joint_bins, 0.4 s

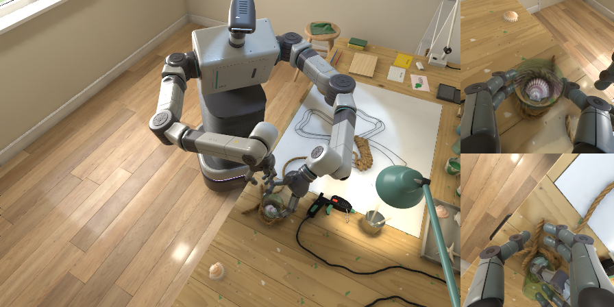R joints 110 21 -70 69 -101 105 134, 708 -69 55, 0 0 -100, -3 100 0, 20, tips 0 -19 145, 12 18 147, -12 18 147. L joints 113 17 -91 51 -51 57 -149, 819 -62 62, 13 -72 -68, -99 -17 0, 66, tips 0 43 145, 12 -39 146, -12 -40 147. Torso joints 54. Camera 1262 -301 945, -62 14 -77, 26 96 -4

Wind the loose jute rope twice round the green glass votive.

120 138 130 144 121 111 153 42 128 128 128 128 128 128 128 128 128 128 128 128 128 128 128 128 102 128 128 128 128 128 128 128 128 128 128
